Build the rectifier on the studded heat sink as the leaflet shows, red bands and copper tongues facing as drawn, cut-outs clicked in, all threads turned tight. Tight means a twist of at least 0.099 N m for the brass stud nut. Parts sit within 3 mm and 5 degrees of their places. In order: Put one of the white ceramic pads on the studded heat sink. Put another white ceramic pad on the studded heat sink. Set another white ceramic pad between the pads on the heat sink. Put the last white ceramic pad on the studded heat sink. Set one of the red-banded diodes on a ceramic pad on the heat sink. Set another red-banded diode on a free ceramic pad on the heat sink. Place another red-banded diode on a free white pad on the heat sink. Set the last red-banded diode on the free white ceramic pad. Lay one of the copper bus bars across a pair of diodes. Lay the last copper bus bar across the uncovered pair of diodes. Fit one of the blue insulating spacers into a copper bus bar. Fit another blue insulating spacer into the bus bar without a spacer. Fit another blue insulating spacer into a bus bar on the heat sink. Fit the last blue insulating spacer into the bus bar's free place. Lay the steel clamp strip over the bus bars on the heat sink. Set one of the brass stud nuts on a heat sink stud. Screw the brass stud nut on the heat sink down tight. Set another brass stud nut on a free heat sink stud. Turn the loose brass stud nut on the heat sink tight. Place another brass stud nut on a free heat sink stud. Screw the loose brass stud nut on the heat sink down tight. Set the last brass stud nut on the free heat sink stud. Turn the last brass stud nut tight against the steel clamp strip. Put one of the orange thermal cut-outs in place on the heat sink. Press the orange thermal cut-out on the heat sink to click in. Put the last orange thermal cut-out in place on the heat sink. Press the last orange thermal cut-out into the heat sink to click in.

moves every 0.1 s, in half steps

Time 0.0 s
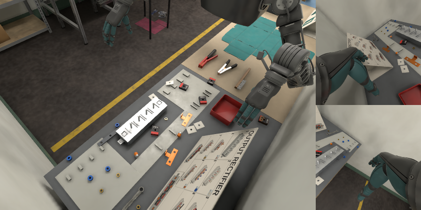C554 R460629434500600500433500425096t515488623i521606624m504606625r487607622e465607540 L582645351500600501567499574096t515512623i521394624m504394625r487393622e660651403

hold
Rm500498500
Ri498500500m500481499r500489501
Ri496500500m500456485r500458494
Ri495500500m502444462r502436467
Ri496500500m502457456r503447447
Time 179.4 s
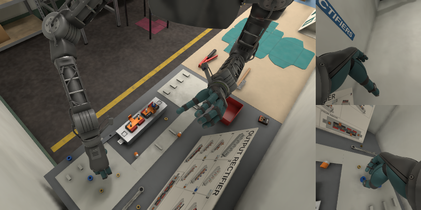C554 R452693313500600500533500405029t515525625i524569625m506569626r490540566e411606410 L521604320418515445472574561096t515512623i521394624m504394625r487393622e600640433

R500506502
R501512504
R501520504
R500526502
R500522502
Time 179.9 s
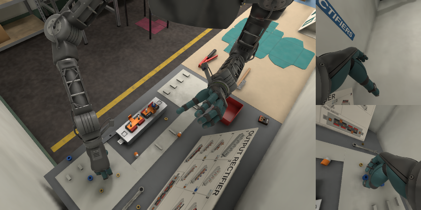C554 R452697314500600500532500405029t515525625i524569625m506569626r490540566e412607410 L521604320418515445472574561096t515512623i521394624m504394625r487393622e600640433

R502514500
hold
R500502500
hold
Rt500506500i500496501m500494500
hold
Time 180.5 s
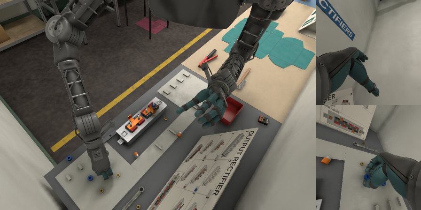C554 R452699314500600500533500405025t515527625i524568626m506567626r490540566e413608410 L521604320418515445472574561096t515512623i521394624m504394625r487393622e600640433

Ri500495500m500494499
Rt500505500i500493500m500494500
Rt500504500i500493500m500494500
Rt500505500i500494500
Rt500500499i500493499m500500499
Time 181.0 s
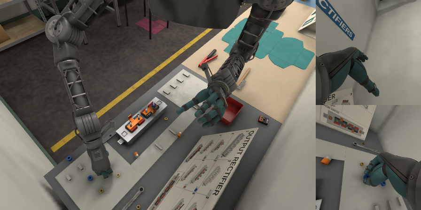C554 R452699314500600500533500405013t515532625i524559626m506560626r490540566e413608410 L521604320418515445472574561096t515512623i521394624m504394625r487393622e600640433

Ri500493499m500501499
Rt500506498i499497499m500496498
Rt501513497i499498499m500493498r500500498
Rt501510498i499500499m500495499r500500497
Rt501510498i499498499m500495499
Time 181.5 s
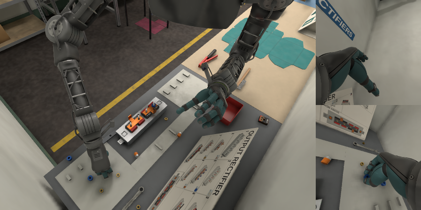C554 R452699314500600500533500405012t515532624i524558626m506560626r490540564e413608410 L521604320418515445472574561096t515512623i521394624m504394625r487393622e600640433

Ri499496499m500494498r500500497
Rr500500497
hold
R500496500t501510497r500500497
R500486500
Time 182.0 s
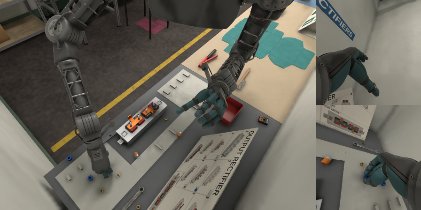C554 R452698314500600500533500405011t515532625i524557626m507560626r490540559e413608410 L521604320418515445472574561096t515512623i521394624m504394625r487393622e600640433

R506476509t501511497m499493497r500501497
R512470524500498500500i499496498
R524464546500494500500
R534456567500490500500r500501499
R545450583500488500500
